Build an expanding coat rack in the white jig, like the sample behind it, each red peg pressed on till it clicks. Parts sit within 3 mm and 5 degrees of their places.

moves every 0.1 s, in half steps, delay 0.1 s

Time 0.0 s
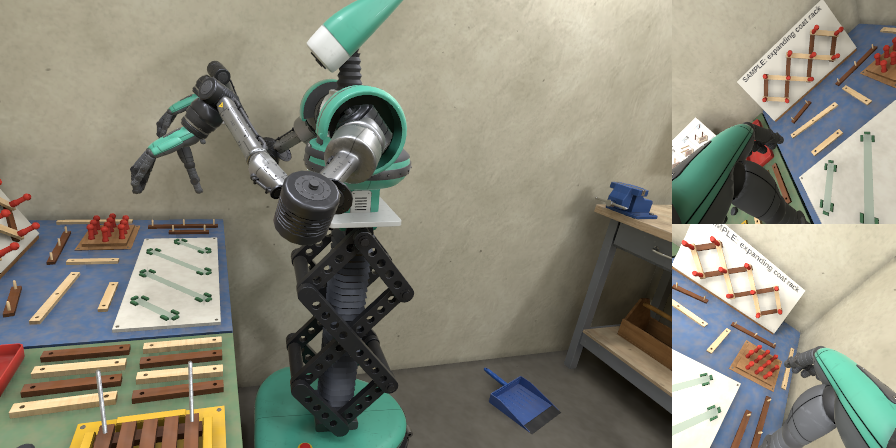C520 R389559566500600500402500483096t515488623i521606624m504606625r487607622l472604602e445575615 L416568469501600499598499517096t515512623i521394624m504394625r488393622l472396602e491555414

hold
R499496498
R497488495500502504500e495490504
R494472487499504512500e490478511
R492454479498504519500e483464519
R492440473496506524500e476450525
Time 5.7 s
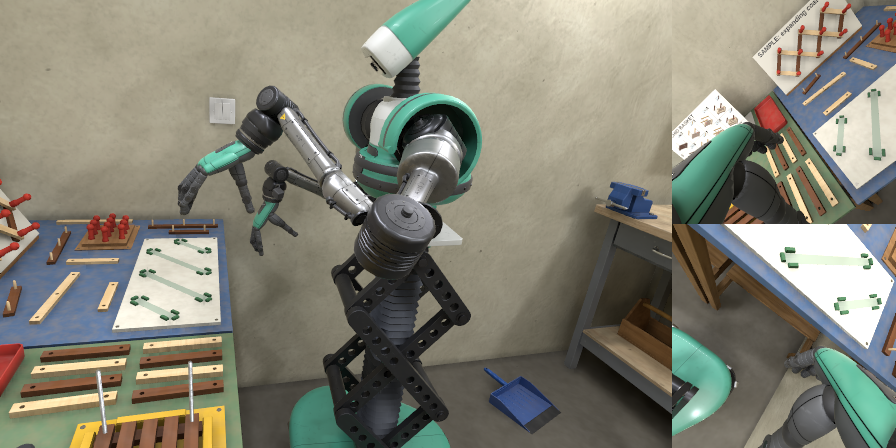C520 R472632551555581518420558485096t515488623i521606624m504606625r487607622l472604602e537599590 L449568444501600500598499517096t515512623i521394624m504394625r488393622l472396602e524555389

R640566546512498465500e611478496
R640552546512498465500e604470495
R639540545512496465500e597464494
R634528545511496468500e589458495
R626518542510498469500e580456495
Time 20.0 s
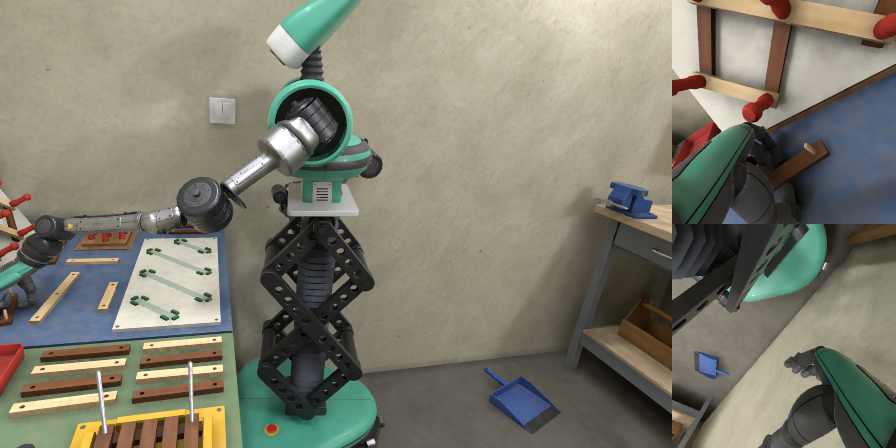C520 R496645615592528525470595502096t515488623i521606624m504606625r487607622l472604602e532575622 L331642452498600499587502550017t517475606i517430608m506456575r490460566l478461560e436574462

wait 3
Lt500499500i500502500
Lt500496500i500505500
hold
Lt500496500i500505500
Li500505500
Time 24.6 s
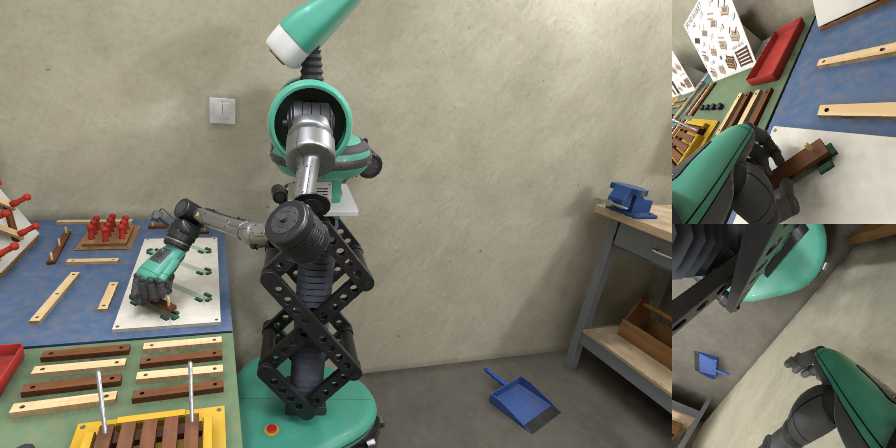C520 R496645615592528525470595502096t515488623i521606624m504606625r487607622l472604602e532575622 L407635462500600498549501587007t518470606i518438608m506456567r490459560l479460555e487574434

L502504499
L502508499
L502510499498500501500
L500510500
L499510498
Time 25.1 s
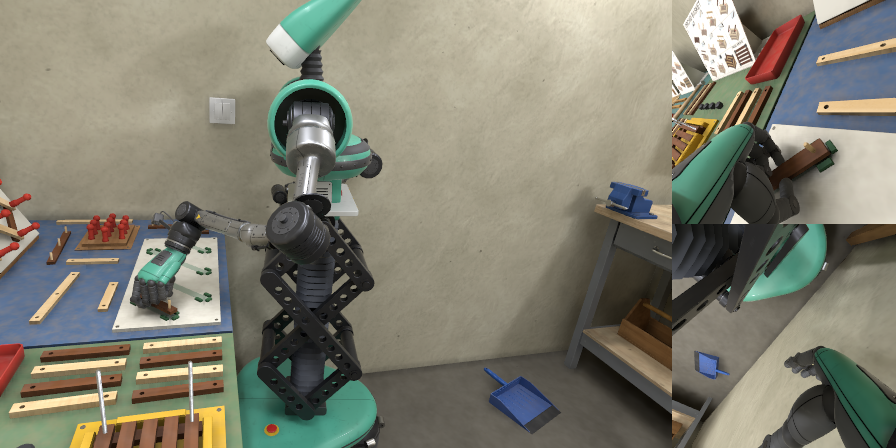C520 R496645615592528525470595502096t515488623i521606624m504606625r487607622l472604602e532575622 L407637462500600498549502587007t518470606i518438608m506456567r490459560l479460555e487574435

L500510500
L500510500
L500510500
L500510500
hold
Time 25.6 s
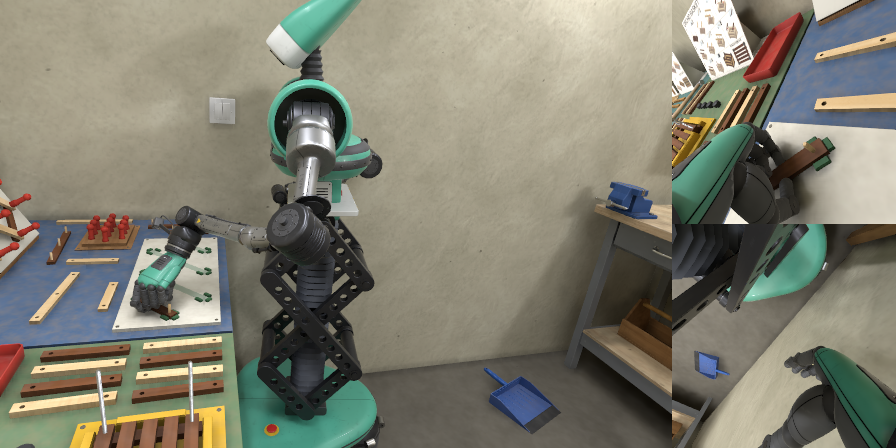C520 R496645615592528525470595502096t515488623i521606624m504606625r487607622l472604602e532575622 L407640462500600498549502587007t518470606i518438608m506456567r490459560l479460555e487575435

L500500500
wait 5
Lt500499500i500503499
Li500501500
Lt500501500i500499500
L500500500t500502500
Lt500503500i500498500
hold
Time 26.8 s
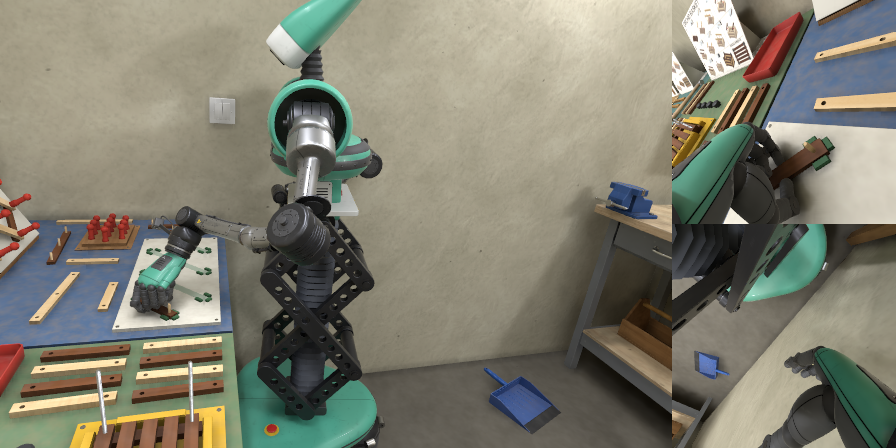C520 R496645615592528525470595502096t515488623i521606624m504606625r487607622l472604602e532575622 L407640462500600498549502587010t518471606i518437608m506456567r490459560l479460555e487575435

L500496500t500503500i500497500
L493478499t499506500i499493500m500500502r500500502l500500502
L478460495t499504500m500500504
L444460485t499501500i499496500m500500505
L413474475t500499500m500500505r500500502l500500502
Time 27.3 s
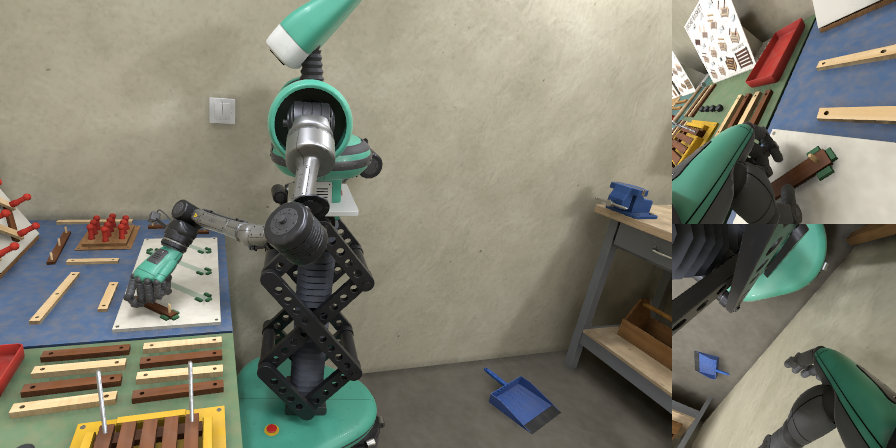C520 R496645615592528525470595502096t515488623i521606624m504606625r487607622l472604602e532575622 L402634460499600497549502587018t517477606i517430608m506456571r490459562l478460556e484575435

L398486471
L400490472r499500502
L418494477r499500502l500500501
L441496484e458504514
L469498490
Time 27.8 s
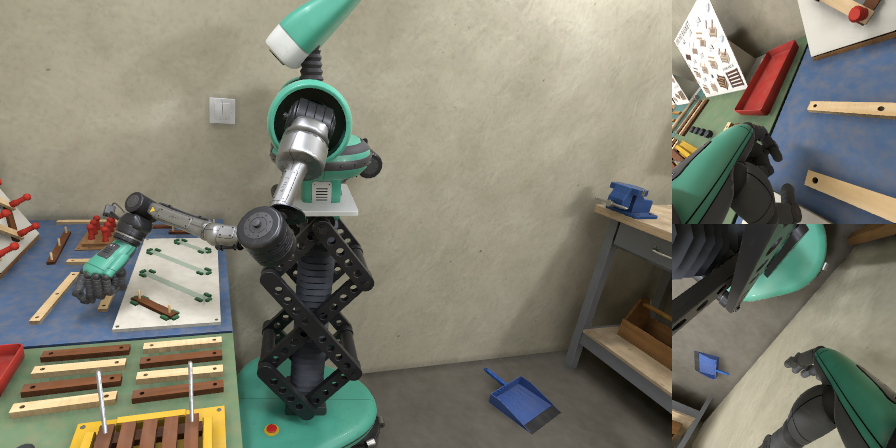C520 R496645615592528525470595502096t515488623i521606624m504606625r487607622l472604602e532575622 L379631454500600498549502587017t517476606i517430608m506456574r490459565l478460558e470580442

Lr500501501l501501501
hold
hold
B500500497
B499499486
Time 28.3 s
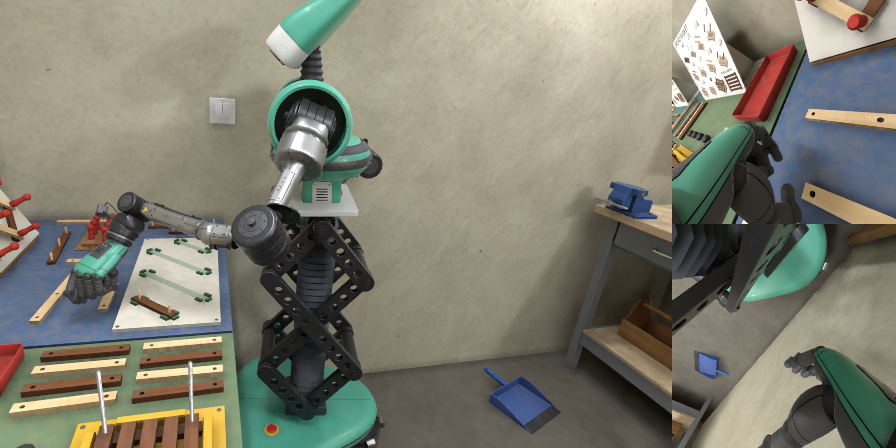C520 R496645615593528525470595502096t515488623i521606624m504606625r487607622l472604602e532575622 L378631454500600498549502587017t517476606i517430608m506456574r490460566l479461560e469580442

B499499472
B498498457
B497497444
B496496434
B497497427
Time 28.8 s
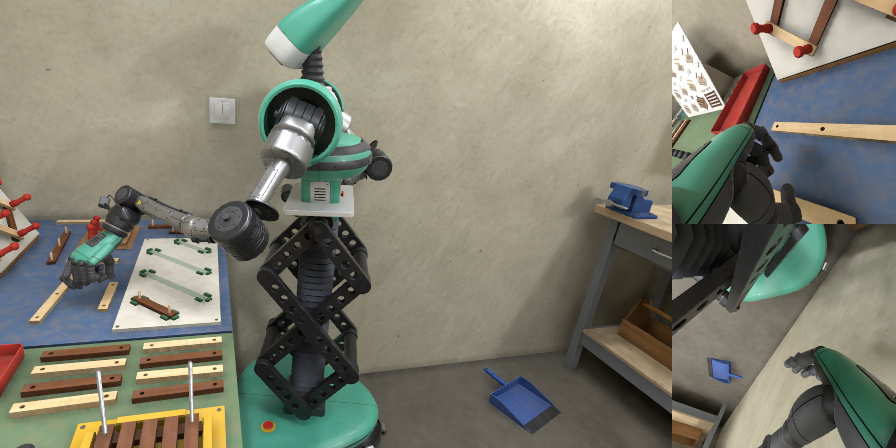C520 R507645615595528510471595506096t515488623i521606624m504606625r487607622l472604602e545575616 L365631474499600498563502578017t517476606i517430608m506456574r490460566l479461560e453580448

B497497424
B496496423
B496496427
L501498502 B497497433
B497498444
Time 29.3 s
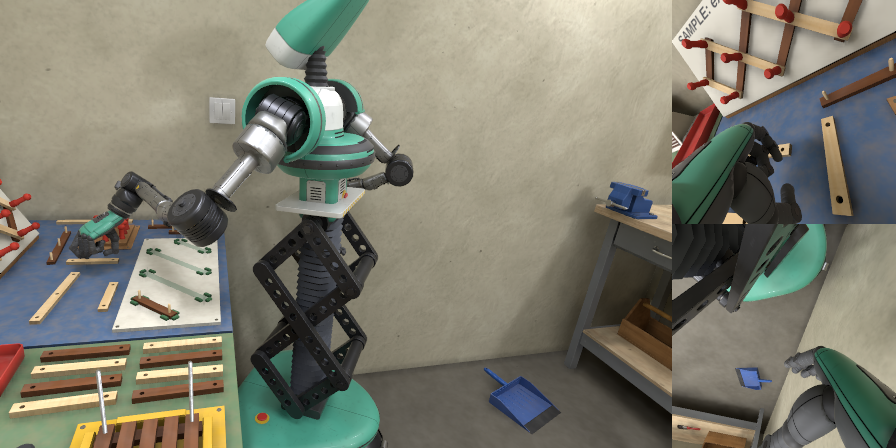C520 R525645609595528485474595514096t515488623i521606624m504606625r487607622l472604602e562575600 L351631511499600498581502559017t517476606i517430608m506456574r490460566l479461560e429580462

B498498456
B499498471
B500499486
hold
hold
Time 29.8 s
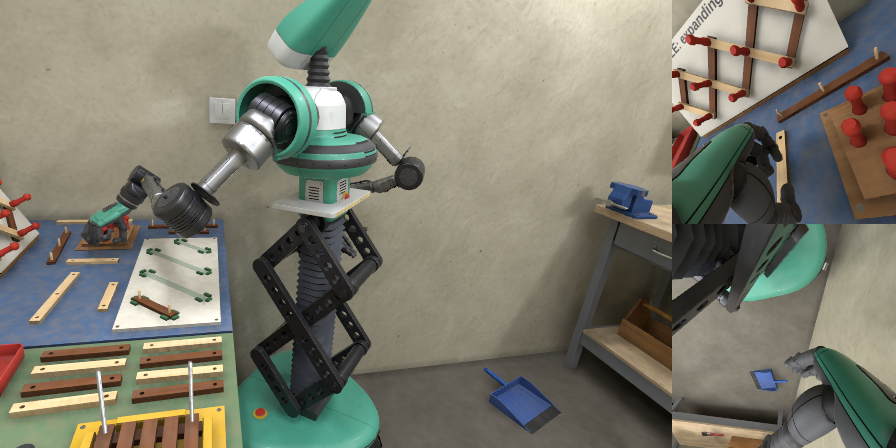C520 R531645606593528476475595516096t515488623i521606624m504606625r487607622l472604602e566575594 L349631524499600498586502551017t517476606i517430608m506456574r490460566l479461559e422580469

hold
L473498508500504500500
L443496516500508500500
L420494523500510500500
L408494526500512500500
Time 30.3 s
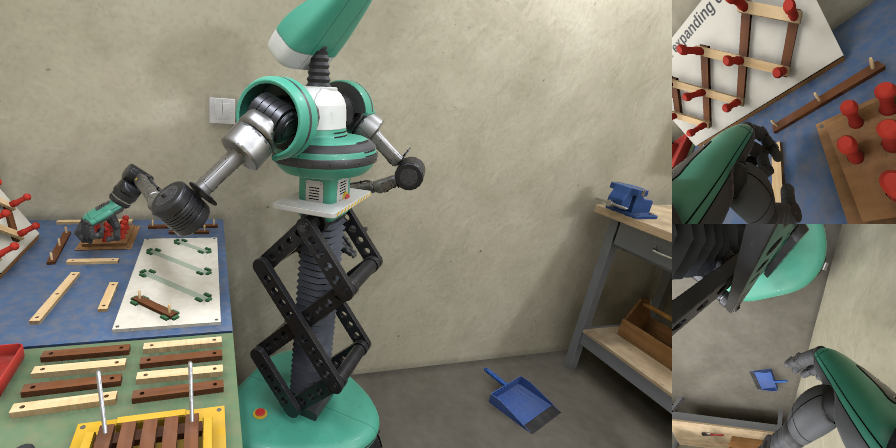C520 R531645606593528476475595516096t515488623i521606624m504606625r487607622l472604602e566575594 L339631527499600498588502548017t517476606i517430608m506456574r490460566l479461559e418580475

L401492529503512501500
L400490528503512501500
L406492527501512502500
L415496525501512502500
L434502520501510502500
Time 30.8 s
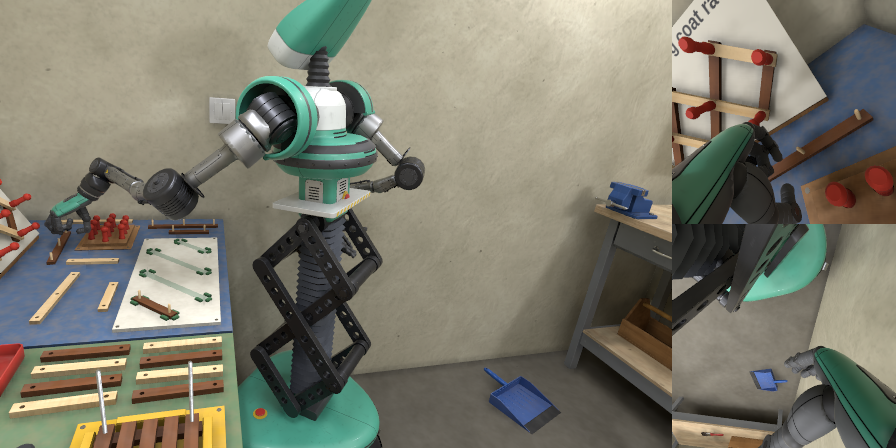C520 R531645606593528476475595516096t515488623i521606624m504606625r487607622l472604602e566575594 L315630534500600499592501538017t517476606i517430608m506456574r490460566l479461559e407576492

L455508513
L478508506
L492502502
hold
L500500500501502502500
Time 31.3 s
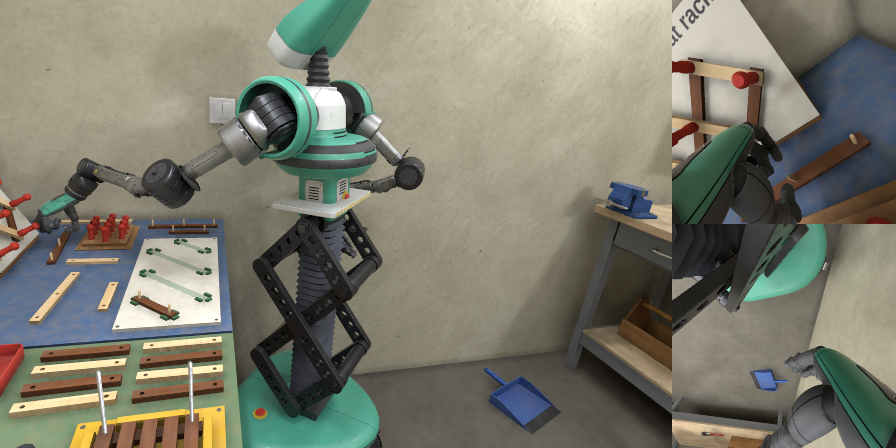C520 R531645606593528476475595516096t515488623i521606624m504606625r487607622l472604602e566575594 L309631536499600499593501536017t517476606i517430608m506456574r490460566l479461559e404574498

L500500500
hold
hold
hold
L498518501
L497536504498498501500
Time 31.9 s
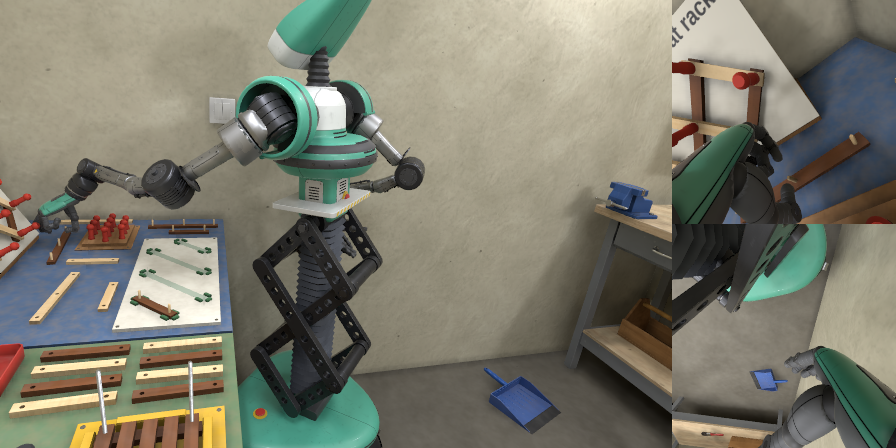C520 R531645606593528476475595516096t515488623i521606624m504606625r487607622l472604602e566575594 L309632536498600500594502535017t517476606i517430608m506456574r490460566l479461559e404575498

L499544503
L498540501
L500532500
L500522500
L503518501
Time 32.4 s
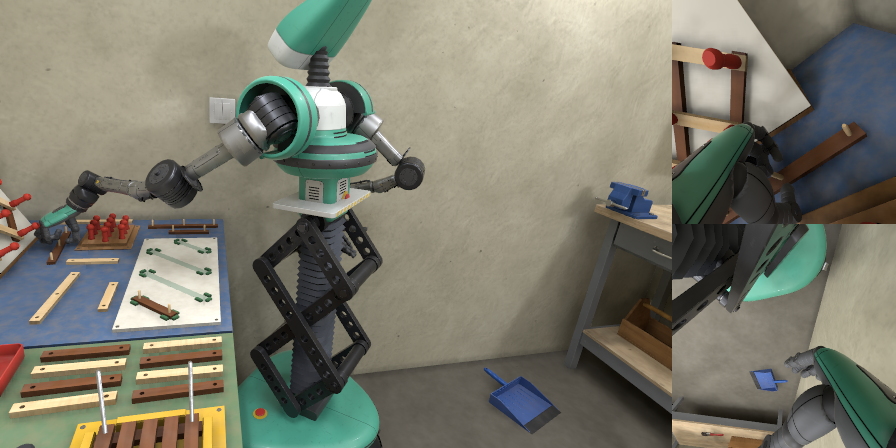C520 R531645606593528476475595516096t515488623i521606624m504606625r487607622l472604602e566575594 L308640536497600499593503536017t517476606i517430608m506456571r490460566l479461559e404575502

Lt501495500i501505500
hold
Li501505500
Li500505500
Li500505500
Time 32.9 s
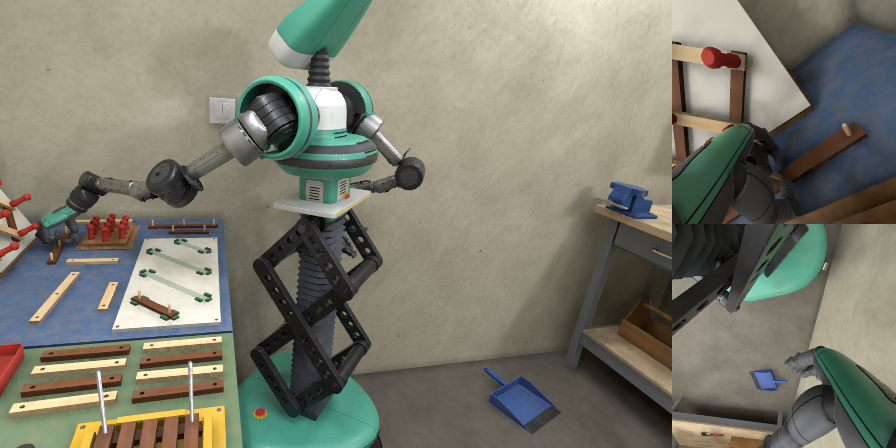C520 R531645606593528476475595516096t515488623i521606624m504606625r487607622l472604602e566575594 L308640536497600499593503536010t518471606i518436608m506456570r490460566l479461559e404575502

Lt500499500i501505500
Lt500497500i501505500
Lt500496500i501505500
Lt500496500i500505500
Lt500496500i499500500
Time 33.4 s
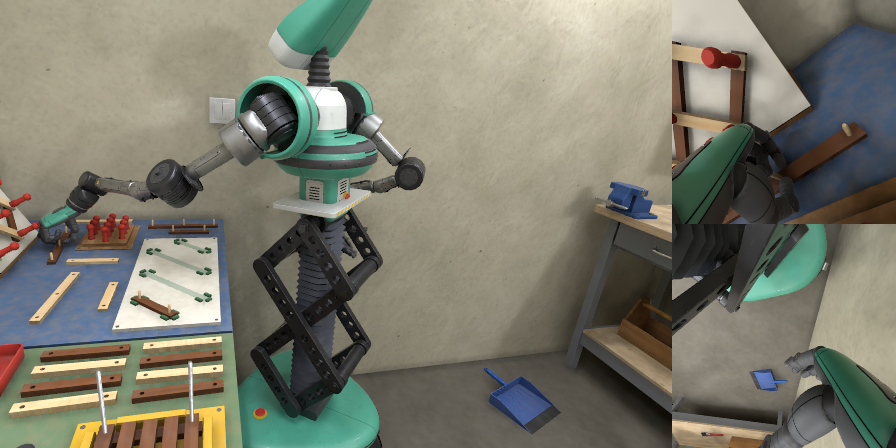C520 R531645606593528476475595516096t515488623i521606624m504606625r487607622l472604602e566575594 L308640536497600499593503536003t518467606i519441608m506456570r490460566l479461559e404575502

hold
Lt500497500i500499500
hold
Lt500498500
Lt500498500
Lt500498500
Lt500498500
hold
Lt500502500i500501499
Lt500500499i501503498m500500503r500500499l500500499
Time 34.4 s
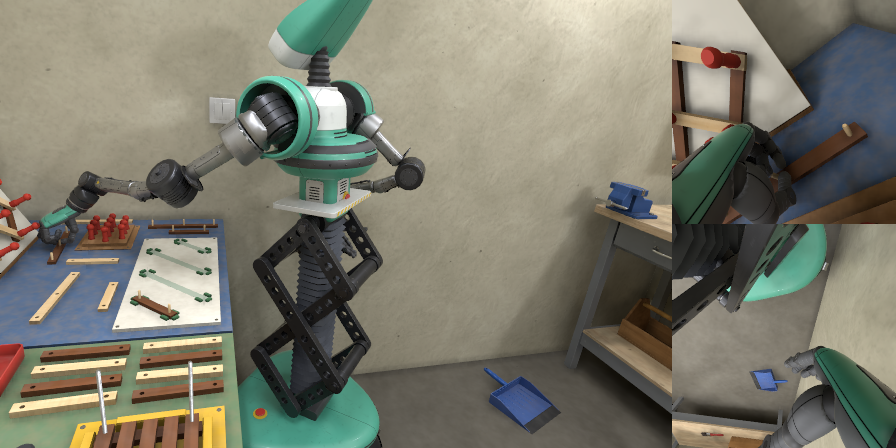C520 R531645606593528476475595516096t515488623i521606624m504606625r487607622l472604602e566575594 L308640536497600499593503536000t518462606i518441608m506456570r490460566l479461559e404575502

L503512501t500499499m500500501r500500497l500500497
L503508501m500500499
L503500501i500501500m500500499r500500497
L503492501m500501499r500499498l501499498e497496488
L503490501m500501499r500499498e497494490
Li500501500r500499498l500499498
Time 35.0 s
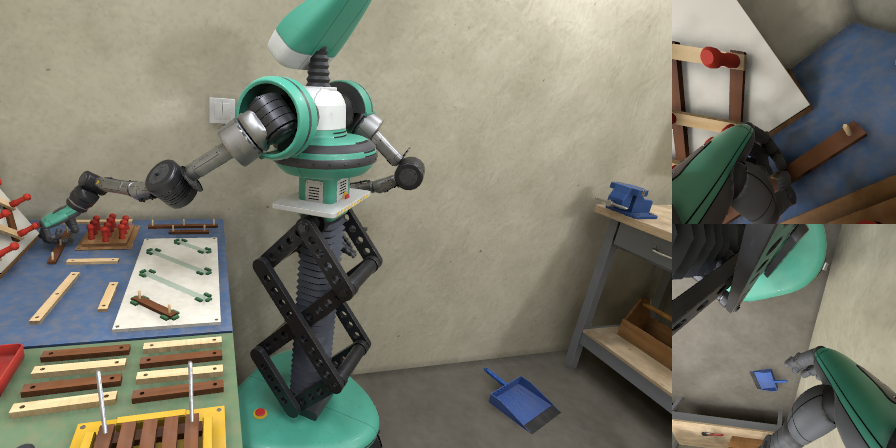C520 R531645606593528476475595516096t515488623i521606624m504606625r487607622l472604602e566575594 L308639536498600499593502536000t518461605i519444607m506456569r490460562l479460556e404575501

Lt500499500m500500499
Lt500499501i500502501m500500506r500501505l500501504
L500492500t500506501i499495501m500500503r500500503l500501503
L500474500t499512502i498489501r500500502
L500458500t499514501i498486500m500500502r500500502l500500502
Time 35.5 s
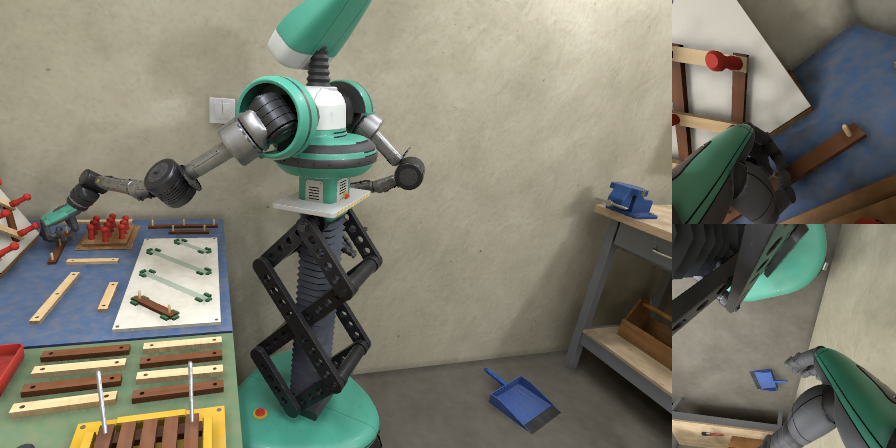C520 R531645606593528476475595516096t515488623i521606624m504606625r487607622l472604602e566575594 L308638536498600499593502536000t518463606i519443608m506457572r490460564l478461558e404575500

L502462499t499511501m500500502r500500502
L502476499m500500503
Lt500502499r500500501
Ll501500500
hold
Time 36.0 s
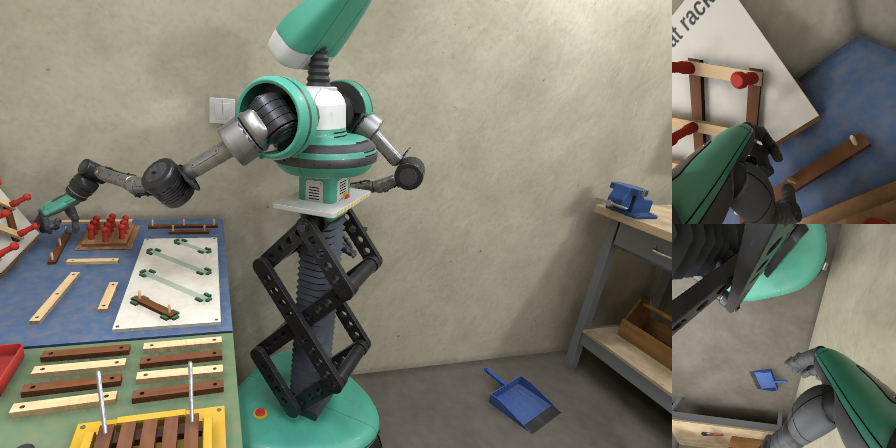C520 R531645606593528476475595516096t515488623i521606624m504606625r487607622l472604602e566575594 L309631536498600499593502536017t517476607i517430608m506457574r490460566l478461560e404574498

L500498500
L500502500
L501518502502502499500
L501534502
L500538500
L500532500
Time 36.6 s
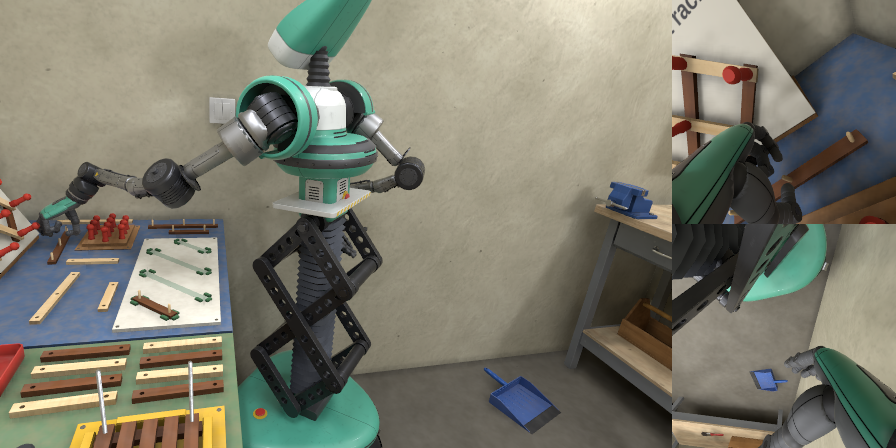C520 R531645606593528476475595516096t515488623i521606624m504606625r487607622l472604602e566575594 L309636536499600500594501535017t517476606i517430608m506457574r490460566l479461560e404575500

L501526502
L501518502
hold
L503510501
hold
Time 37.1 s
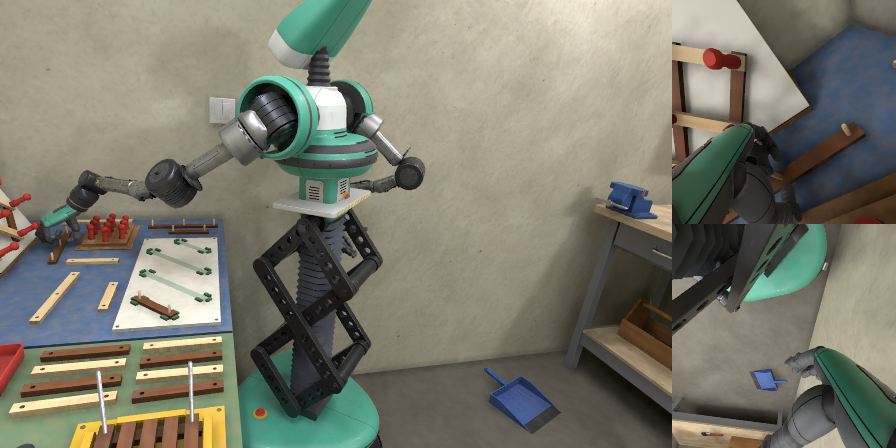C520 R531645606593528476475595516096t515488623i521606624m504606625r487607622l472604602e566575594 L308639536498600500594502535017t517476606i517430608m506456572r490460566l479461560e404575501

Lm500500503
L503510501
L503514501
L503518501m499500504
L503520501
L500500500
L501500502m500500506
Lm500500505
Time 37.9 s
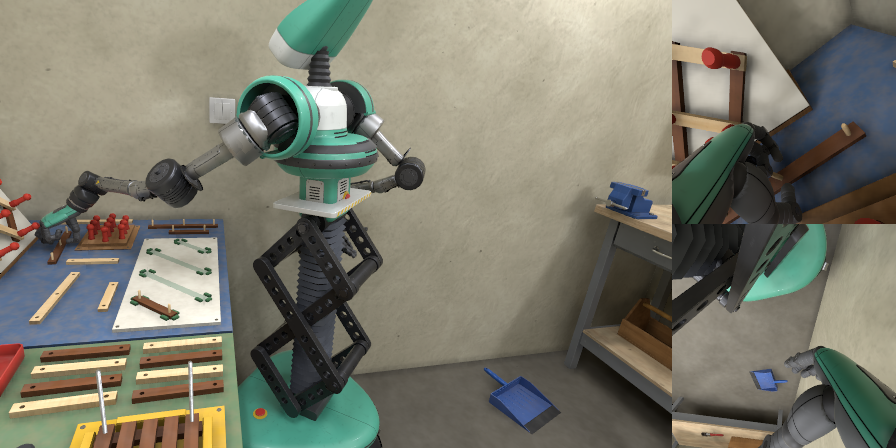C520 R531645606593528476475595516096t515488623i521606624m504606625r487607622l472604602e566575594 L308639536498600500594502535017t517476606i517430608m506457574r490460566l479461560e404575501

hold
hold
Lm501500499
L502498499t500496500i500504500m501500497
Lt500495500i500505500
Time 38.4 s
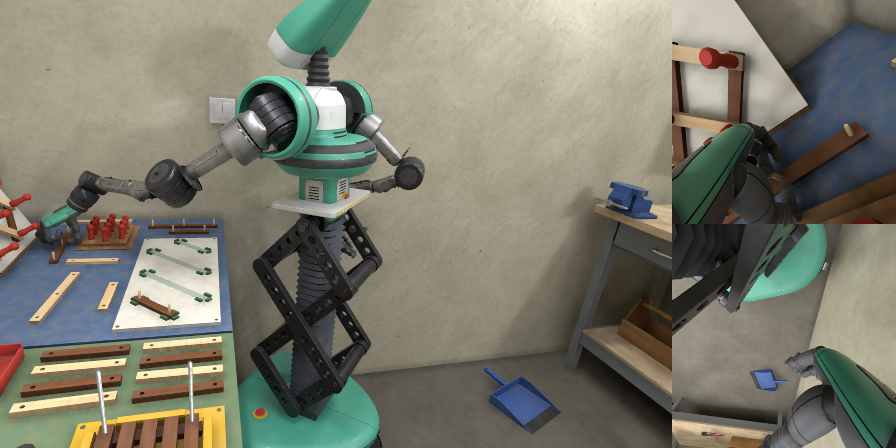C520 R531645606593528476475595516096t515488623i521606624m504606625r487607622l472604602e566575594 L309640537498600500594502535016t517475606i517431608m506457576r490460566l479461560e404575501

L502500499
Li500505500
Li500505500
Lt500499500
Lt500498500i500505500
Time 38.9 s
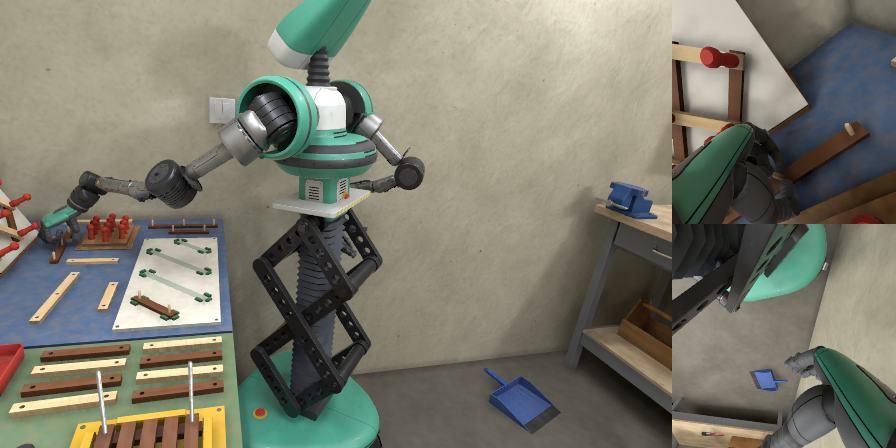C520 R531645606593528476475595516096t515488623i521606624m504606625r487607622l472604602e566575594 L309640536498600500594502535008t517470606i518438608m507457574r490460566l479461560e404575501

Lt500497500i500505500
Lt500496500i500505500
Lt500496500i500505500
Li500505500
Lt500501500i500501500
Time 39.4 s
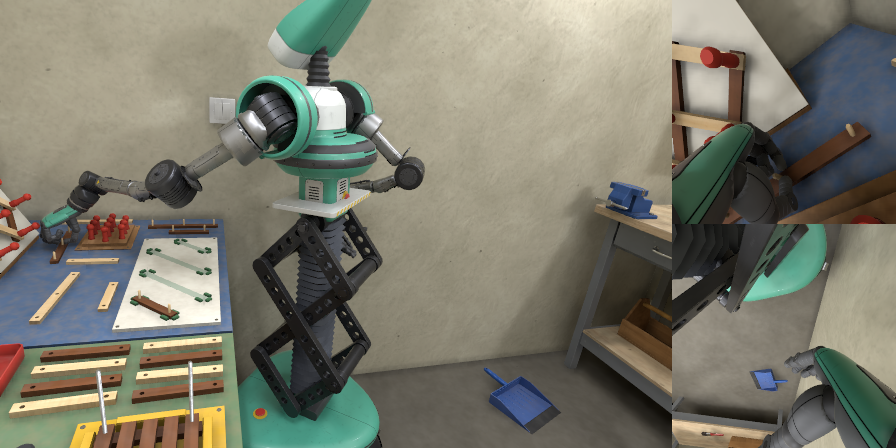C520 R531645606593528476475595516096t515488623i521606624m504606625r487607622l472604602e566575594 L309640536498600500594502535001t517466607i518444609m507457574r490460566l479461560e404575501

Lt501499498i501503497m500500498r500500498l500500499
Li501502497m500500497r500500497l500500497
L500500500t501497499i501503499m500500497
L500494500t500498500i500502500m500500497r500500497
L500490500t499498501i499501502m499500503r500500503l500500502
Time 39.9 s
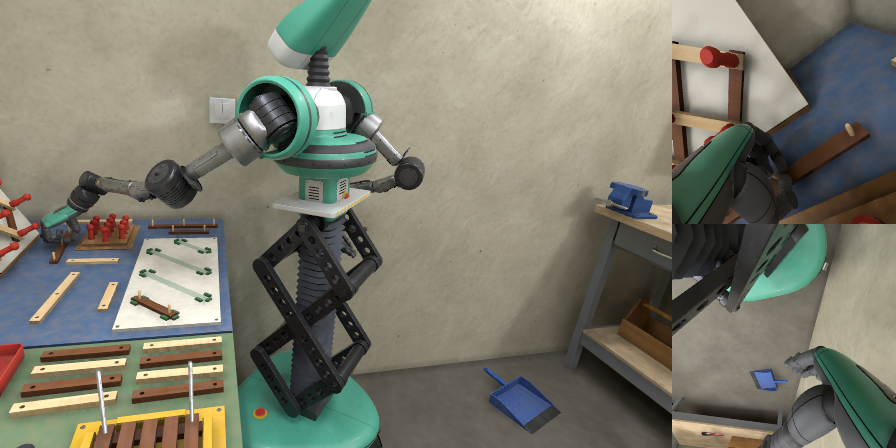C520 R531645606593528476475595516096t515488623i521606624m504606625r487607622l472604602e566575594 L309640536498600500594502535000t518465605i519447607m507457571r490460563l479461557e404575501

Lt499496501i500502501
hold
Lt500496501
Lt500496500
Lt500498500
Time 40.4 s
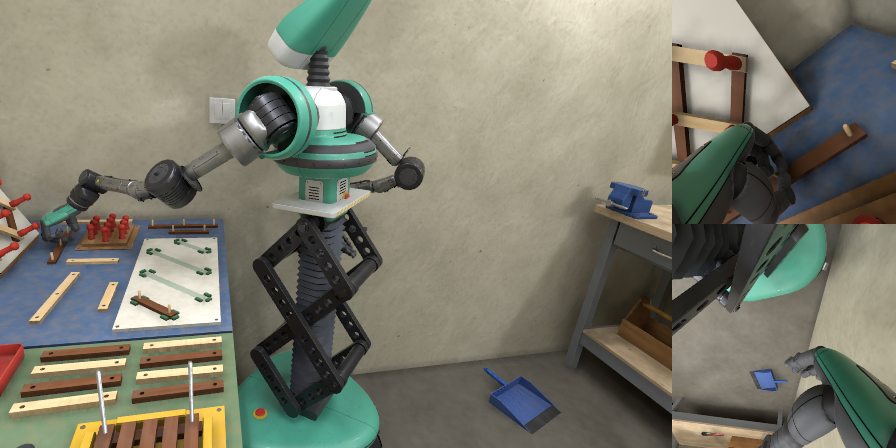C520 R531645606593528476475595516096t515488623i521606624m504606625r487607622l472604602e566575594 L309639536498600500594502535000t517461607i519448608m506457574r490460566l478461559e404575501

L501490497495500498500t500502499i500500499
L504470494481500493500t500507500i499493500
L505458491473500491500t500512500i498486500
L505464491473502491500t500513500i498484500
L503478492479500492500t500510500
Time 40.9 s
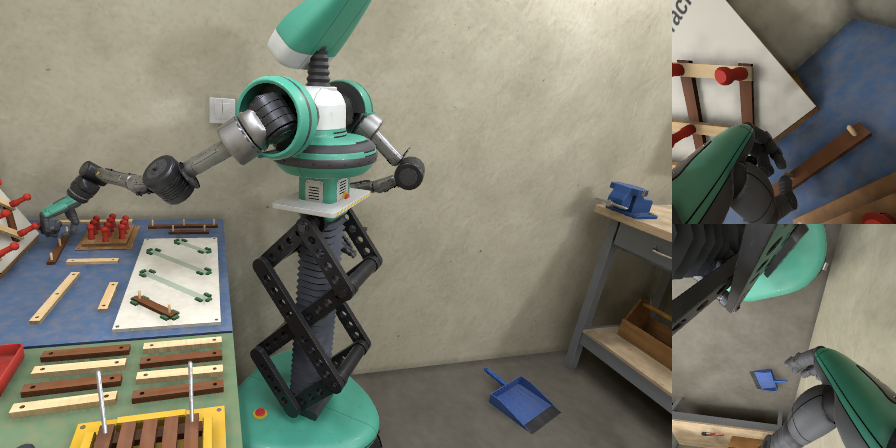C520 R531645606593528476475595516096t515488623i521606624m504606625r487607622l472604602e566575594 L310632534503599485594502535009t517470607i518436608m506457574r490460566l478461559e402572503

L503490496488500494500
hold
hold
hold
L500516496
L499534494
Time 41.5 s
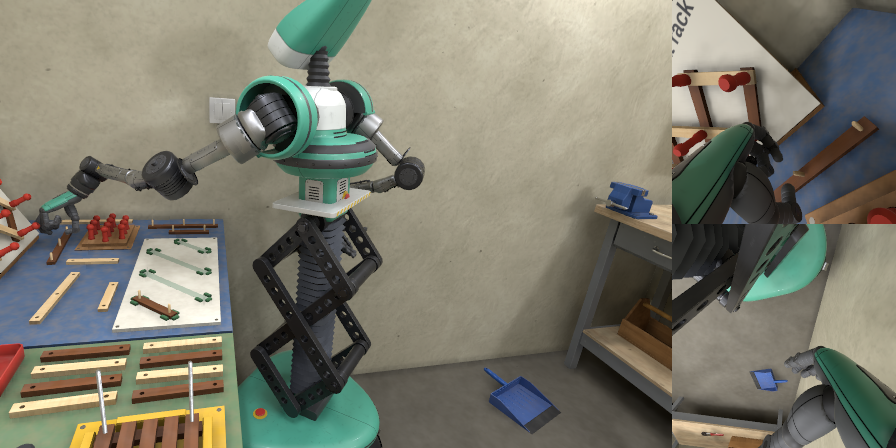C520 R531645606593528476475595516096t515488623i521606624m504606625r487607622l472604602e566575594 L310632533506598480594502534017t517476607i517431608m506457574r490460566l478461559e401571505

L499540494
L501534497
L502526499
L502520499
L500510500
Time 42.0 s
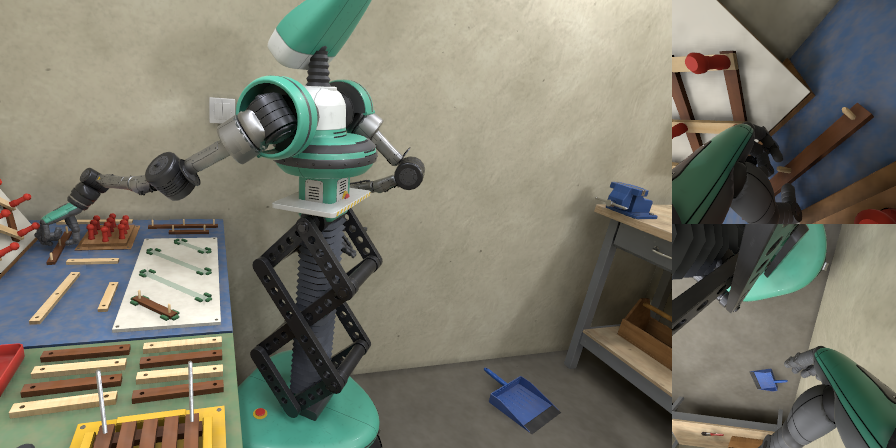C520 R531645606593528476475595516096t515488623i521606624m504606625r487607622l472604602e566575594 L310640532506598480594502534017t517476607i517431608m506457574r490460566l478461559e402572508

L500504500
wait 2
L500502500
L500506500
L500508500
L500508500
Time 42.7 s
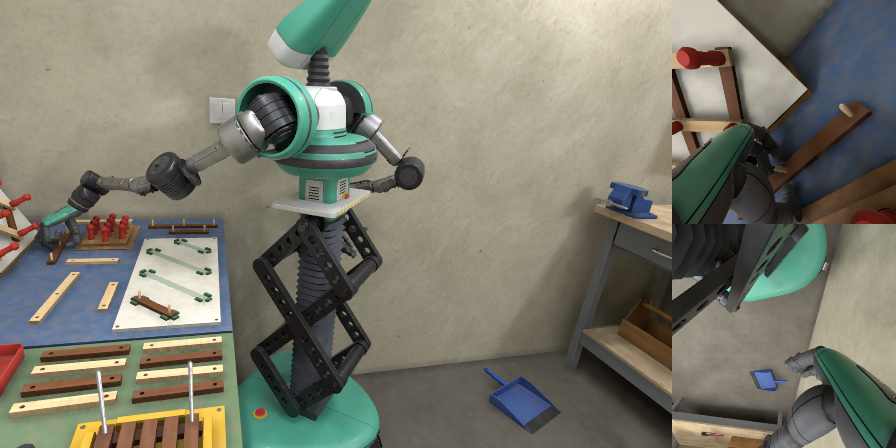C520 R531645606593528476475595516096t515488623i521606624m504606625r487607622l472604602e566575594 L310641532506598480594502534017t517476607i517431608m506457574r490460566l478461559e402572509

L500508500
L500500500
hold
Li500499501
Li500499500
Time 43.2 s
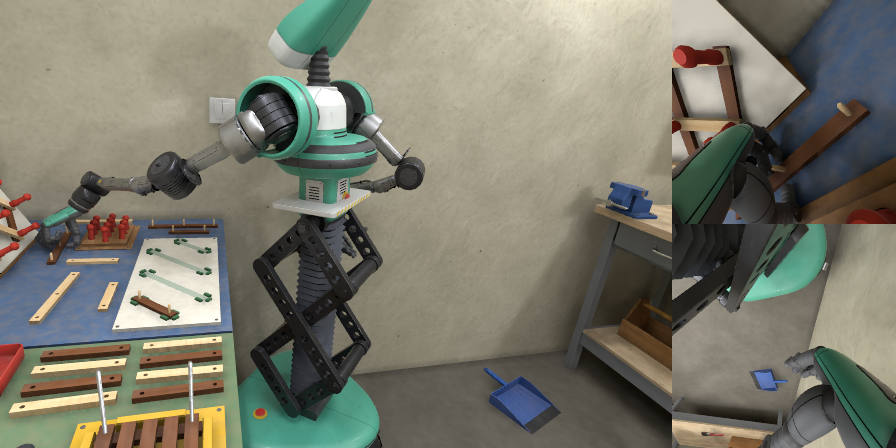C520 R531645606593528476475595516096t515488623i521606624m504606625r487607622l472604602e566575594 L310642532506598480594502534017t517476607i517431607m506457574r490460566l478461559e402572509

hold
Li499499500
Lt500498500i499501501
Lt500495500i500505501
hold
Li501505500
Li501506500
